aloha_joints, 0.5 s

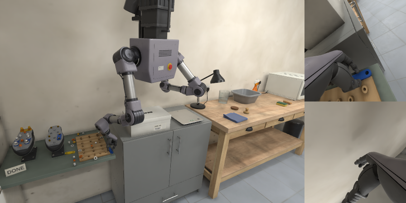R joints -46 18 139 42 64 -153, 237 -423 567, 2 -73 68, 82 40 41, 96, tips 15 -12 123, 26 105 124, 5 106 125, -16 106 122, -40 102 103. L joints -27 5 100 29 -73 -103, 187 254 24, 9 23 -97, 8 97 24, 7, tips 15 -31 124, 22 -62 126, 5 -43 74, -11 -40 66, -27 -38 59. Torso joints 658. Base. Camera -784 869 813, 63 -69 -34, -73 -68 3
[-0.466, 0.089, 1.746, 0.510, -1.277, -1.794, 0.07, 0.015, -0.031, 0.124, 0.022, -0.062, 0.126, 0.005, -0.043, 0.074, -0.011, -0.040, 0.066, -0.027, -0.038, 0.059, -0.811, 0.309, 2.434, 0.732, 1.119, -2.662, 1.00, 0.015, -0.012, 0.123, 0.026, 0.105, 0.124, 0.005, 0.106, 0.125, -0.016, 0.106, 0.122, -0.040, 0.102, 0.103, 0.658, 0.000, 0.000, 0.000]

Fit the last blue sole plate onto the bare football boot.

[-0.470, 0.074, 1.744, 0.475, -1.265, -1.796, 0.07, 0.015, -0.031, 0.124, 0.022, -0.062, 0.126, 0.005, -0.043, 0.074, -0.012, -0.040, 0.066, -0.027, -0.038, 0.059, -0.811, 0.308, 2.434, 0.732, 1.119, -2.662, 1.00, 0.015, -0.012, 0.123, 0.026, 0.105, 0.124, 0.005, 0.106, 0.125, -0.016, 0.106, 0.122, -0.040, 0.102, 0.103, 0.658, 0.000, 0.000, 0.000]
